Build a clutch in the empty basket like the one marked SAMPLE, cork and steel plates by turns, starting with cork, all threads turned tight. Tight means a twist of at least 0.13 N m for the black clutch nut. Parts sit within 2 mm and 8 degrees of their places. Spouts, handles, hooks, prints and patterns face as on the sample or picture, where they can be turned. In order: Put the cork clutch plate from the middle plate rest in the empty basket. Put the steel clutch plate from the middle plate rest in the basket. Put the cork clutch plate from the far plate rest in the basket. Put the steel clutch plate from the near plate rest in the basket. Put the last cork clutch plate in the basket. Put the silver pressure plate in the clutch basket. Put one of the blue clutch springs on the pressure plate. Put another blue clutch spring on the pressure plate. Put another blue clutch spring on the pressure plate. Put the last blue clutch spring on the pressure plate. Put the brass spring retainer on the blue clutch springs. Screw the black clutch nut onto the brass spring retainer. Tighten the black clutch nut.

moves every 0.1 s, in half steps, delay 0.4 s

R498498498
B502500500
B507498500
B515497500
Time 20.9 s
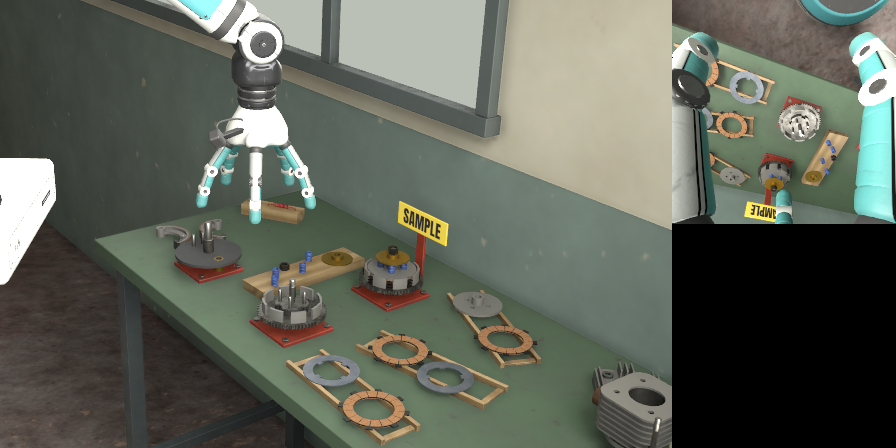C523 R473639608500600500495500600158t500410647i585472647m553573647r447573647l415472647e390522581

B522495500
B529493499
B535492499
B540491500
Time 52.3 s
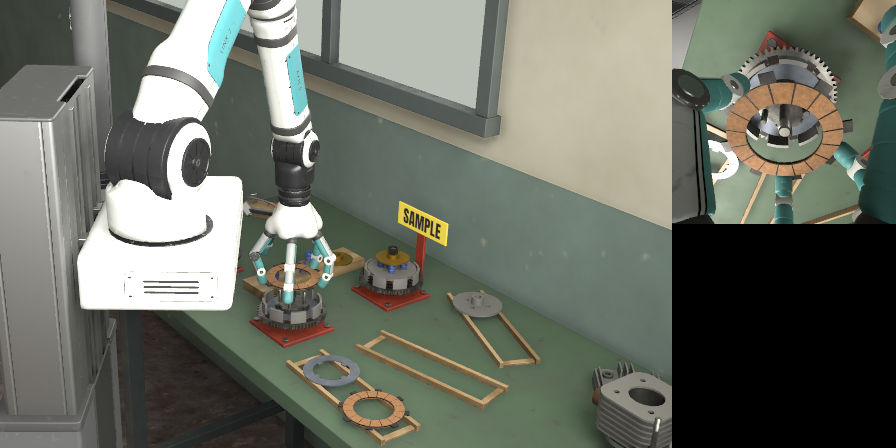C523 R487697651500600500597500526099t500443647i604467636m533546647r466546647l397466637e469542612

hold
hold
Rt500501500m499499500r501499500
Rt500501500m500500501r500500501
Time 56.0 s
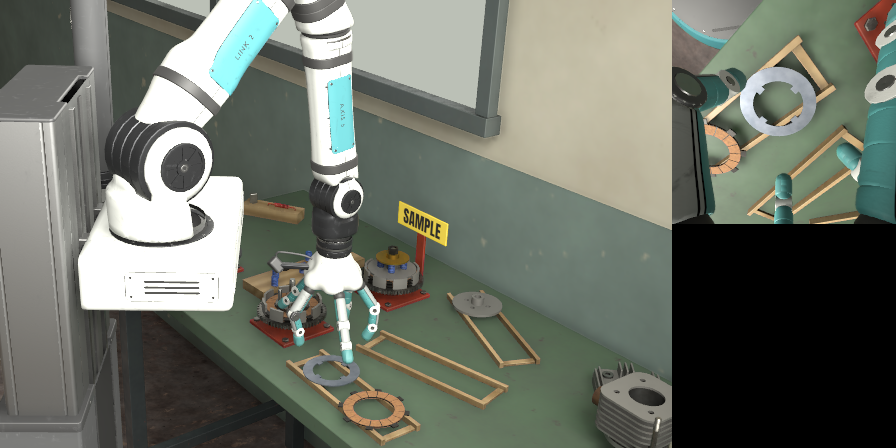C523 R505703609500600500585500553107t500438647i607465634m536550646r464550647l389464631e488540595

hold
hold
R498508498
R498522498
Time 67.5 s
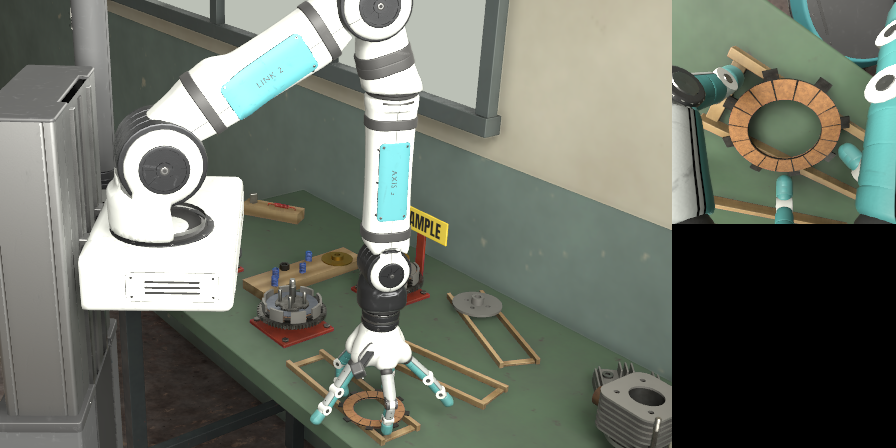C523 R523719579499600500475500597112t500436647i607465634m537552647r463552647l388463629e512555576

Rt500504500i505499495m499498500r501497500
Rt500505500m498497500r502496500
Rt500505500
R498498498t500504500m497497500r503496500
Rt500504500m497496500r503496500
Rt500504500r503496500
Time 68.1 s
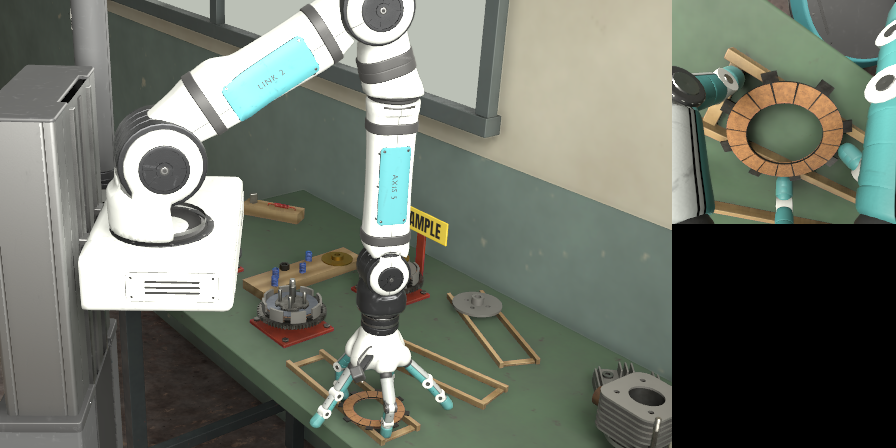C523 R523720579500600500475500597110t500437647i608465634m537551647r463551647l388463629e513555576

Rt500505500m497496500r503496500
Rt500501500m500500499r501500500
Rt500503500i503499497m498498500r502498500l502501502
Ri502499498l503501503
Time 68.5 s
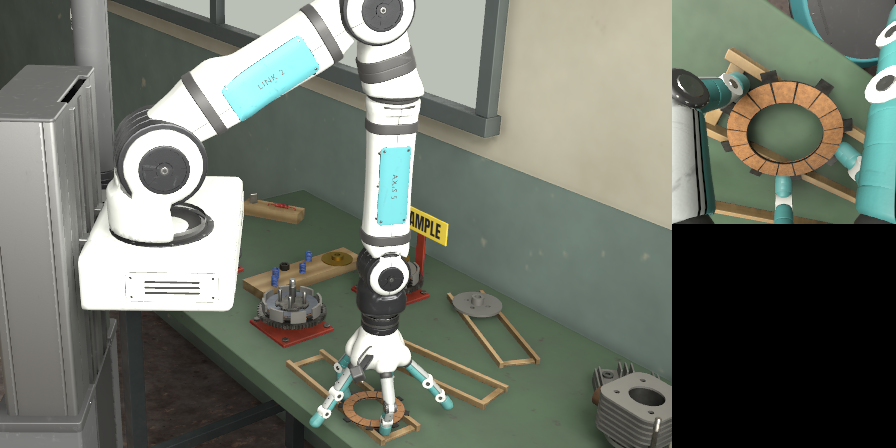C523 R523719579500600500475500597100t500442647i608465634m534547647r466547647l388463629e513555576

Ri501500499m498497500l504501504
Ri501500499l505501504
Ri501500499l506502505
hold
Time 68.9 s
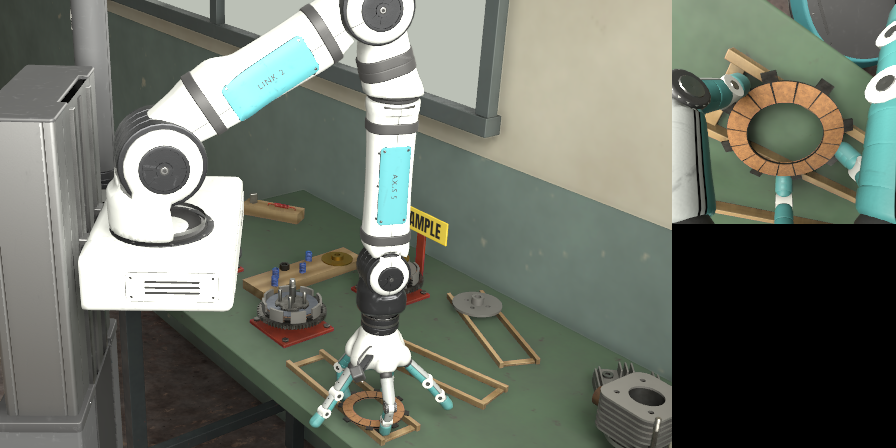C523 R523719579500600500475500597099t500443647i608465634m534547647r466546647l388464630e513555576

hold
R498486498
R498468500
R493444509
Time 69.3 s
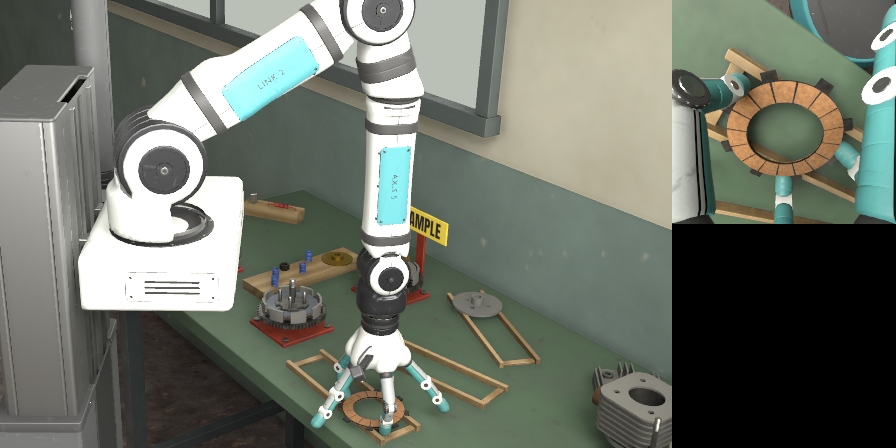C523 R523719579500600500475500597099t500443647i605466636m534547647r466546647l394465635e513555576

R485428522
R476426545
R465432566
R458444577500498500500
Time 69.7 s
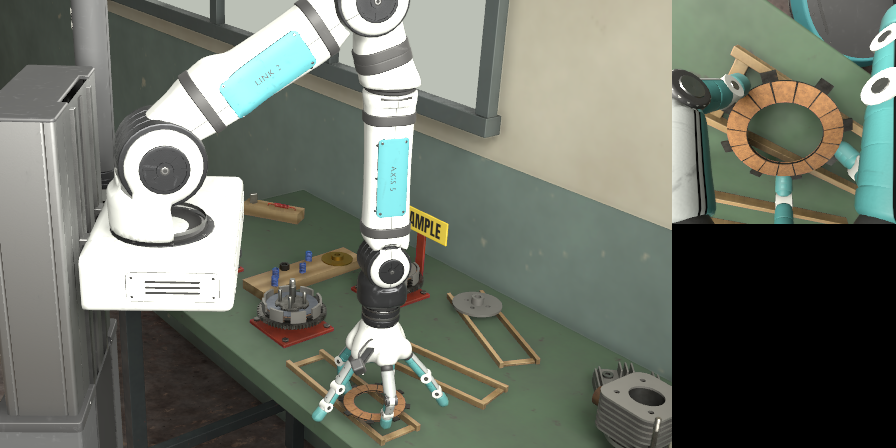C523 R523715579500600500475500597099t500443647i605466636m534547647r467546647l396466636e511552575

R455456583
R455464587
R452470589
R452478591502498500500
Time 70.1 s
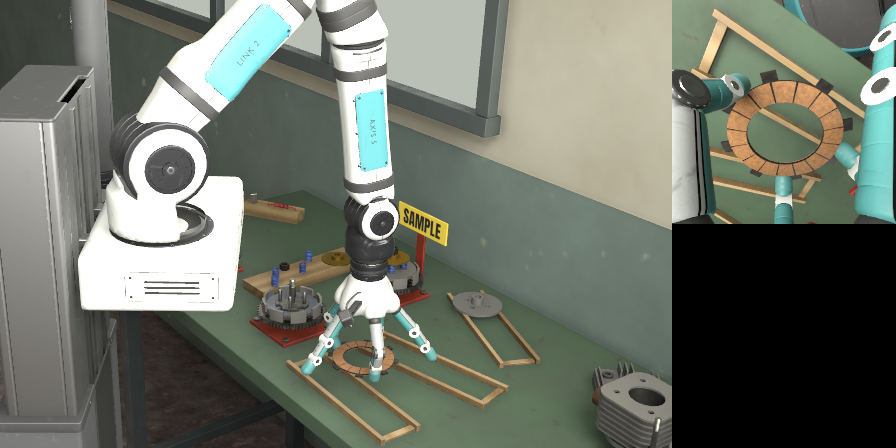C523 R517700591500600500475500597099t500443647i605466637m534547647r467546647l396466636e497539579

R452484591
R454488593
R452492593
R452498595502498502500
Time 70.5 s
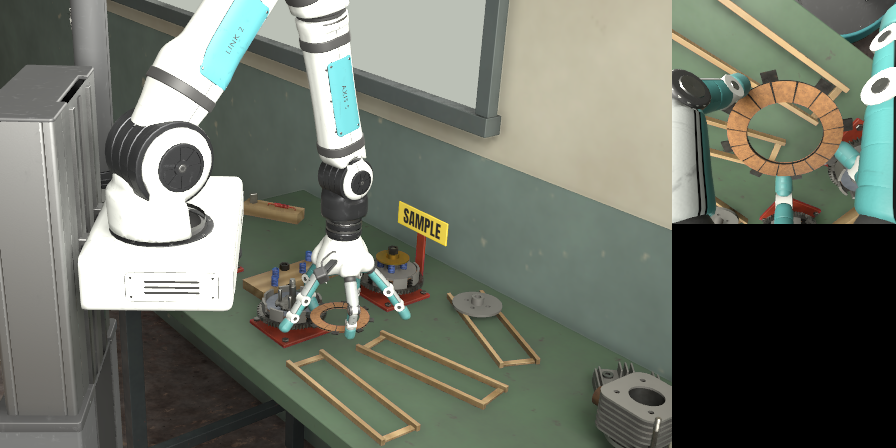C523 R507692610501600499474501597099t500443647i605466637m534547647r467546647l396466636e483533588

R454502593
R457508583
R463516572
R473526551
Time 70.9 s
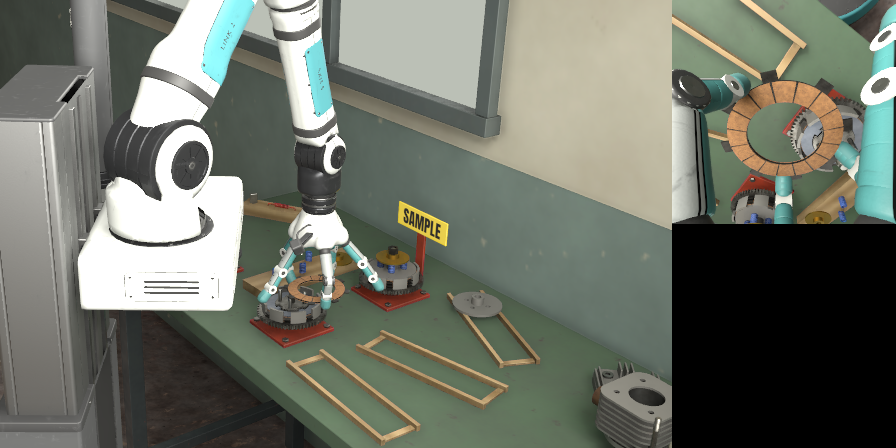C523 R497690631501600499474501596099t500443647i605466637m534547647r467546647l396466636e474533597

R484534530
R492542513
R498546502
R500536500
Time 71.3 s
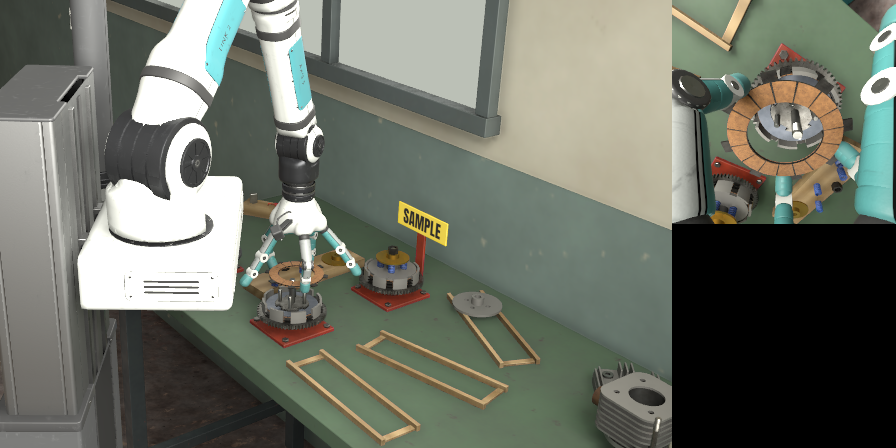C523 R488693648500600499473501596099t500443647i605466637m534547647r467546647l396466636e469538607

R500522498
R498510498
hold
hold
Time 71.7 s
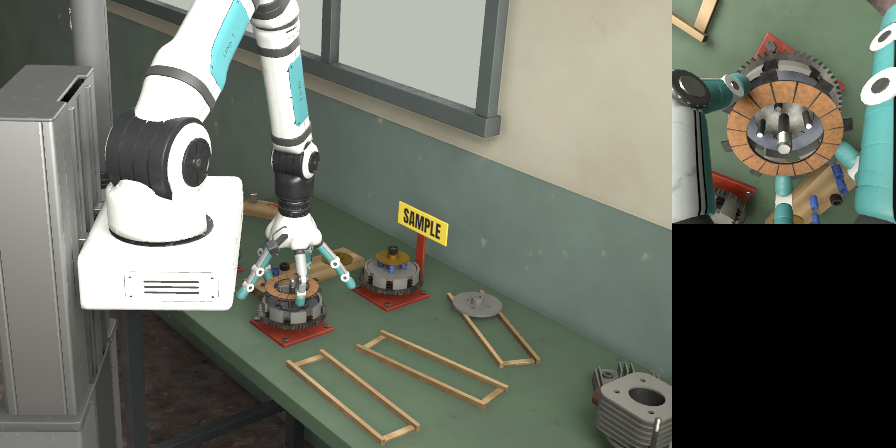C523 R487703651500600500473500596099t500443647i605466637m534547647r467546647l396466636e470545615

hold
Rt500502500i501499499m499499500r501499500
Rt500501500i501500500m500500501r500500501
Rt500499500m500501500r500501500
Rm500501500r499501500
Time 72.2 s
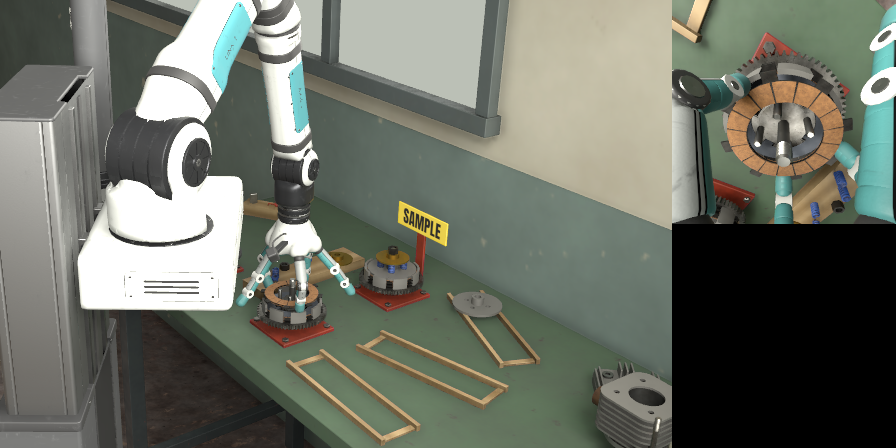C523 R487705651500600500473500596099t500443647i605466637m534547647r467546647l396466636e471547617

Rt500498500i500500501m501501500
Rt500498500i500499500m501501500r499501500
Rt500495500i501499499m503504500r497504500l498500499
Rt500493500i504498496m504505500r496506500l495498496
Ri505499496m503504500l494498495
